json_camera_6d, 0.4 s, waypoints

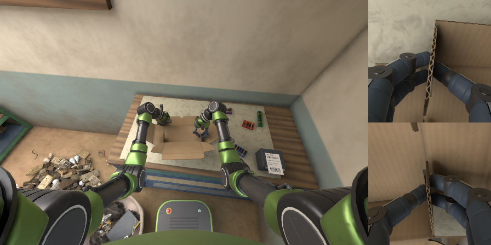R 105 84 909, 0 71 70, 100 1 -1, 0, tips 0 -7 143, 12 6 147, -12 6 145. L -133 4 968, -1 31 95, 100 -2 2, 0, tips 0 8 145, 12 -6 147, -12 -6 147. Base. Head 0 56. Camera 1718, 0 -56 -83
{"right": {"position": [0.105, 0.084, 0.909], "rotation": [0.011, -0.701, 0.713, 1.000, 0.007, -0.009], "gripper": 0.000, "thumb": [0.000, -0.007, 0.143], "index": [0.012, 0.006, 0.147], "middle": [-0.012, 0.006, 0.145]}, "left": {"position": [-0.133, 0.004, 0.968], "rotation": [-0.023, -0.950, 0.313, 1.000, -0.018, 0.016], "gripper": 0.000, "thumb": [0.000, 0.008, 0.145], "index": [0.012, -0.006, 0.147], "middle": [-0.012, -0.006, 0.147]}, "base": [0.000, 0.000, 0.000], "head": [0.000, 0.979]}

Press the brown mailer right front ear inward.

{"right": {"position": [0.105, 0.093, 0.914], "rotation": [0.011, -0.700, 0.714, 1.000, 0.007, -0.009], "gripper": 0.000, "thumb": [0.000, 0.015, 0.130], "index": [0.012, -0.016, 0.134], "middle": [-0.012, -0.015, 0.135]}, "left": {"position": [-0.130, 0.015, 0.969], "rotation": [-0.023, -0.983, 0.180, 1.000, -0.020, 0.014], "gripper": 0.000, "thumb": [0.000, -0.016, 0.130], "index": [0.012, 0.016, 0.135], "middle": [-0.012, 0.015, 0.135]}, "base": [0.000, 0.000, 0.001], "head": [0.002, 0.978]}
